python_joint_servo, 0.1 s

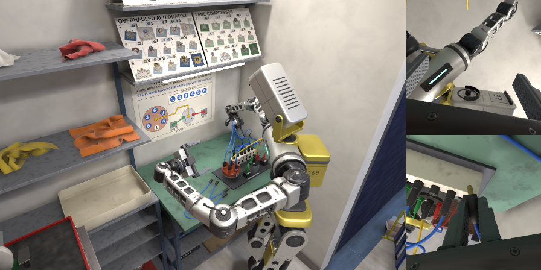R joints 61 86 -105 43 -54 104 -32, 140 -611 120, -41 57 -71, -44 -81 -39, 14. L joints 83 33 -76 77 -15 92 -130, 387 37 413, -69 -71 -13, 41 -53 74, 110. Torso joints 475. Base. Camera 342 911 1043, 4 -86 -52, -100 -5 -1
right.servo_j([1.059, 1.499, -1.836, 0.751, -0.947, 1.820, -0.557])
right.gripper.move(0.014)
left.servo_j([1.446, 0.573, -1.331, 1.351, -0.265, 1.600, -2.275])
left.gripper.move(0.110)
torso.move(0.475)
base.move(0.000, 0.000, 0.000)

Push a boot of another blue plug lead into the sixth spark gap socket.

right.servo_j([1.026, 1.518, -1.848, 0.754, -0.889, 1.850, -0.330])
right.gripper.move(0.000)
